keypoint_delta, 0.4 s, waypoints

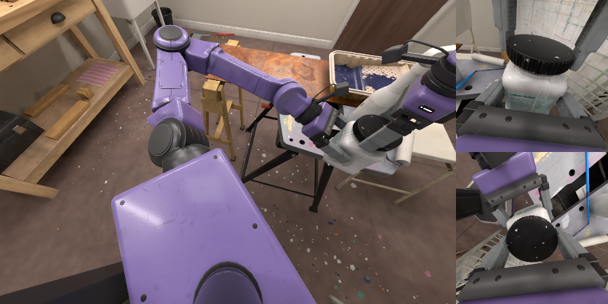R 340 287 203, -1 100 -1, 68 1 73, 91. L 325 356 211, 80 31 -51, -54 -1 -84, 93. Camera 1238, 0 89 46, 100 0 0

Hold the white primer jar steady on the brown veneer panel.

R499502502495502503509499502 L498498501511501511496498497
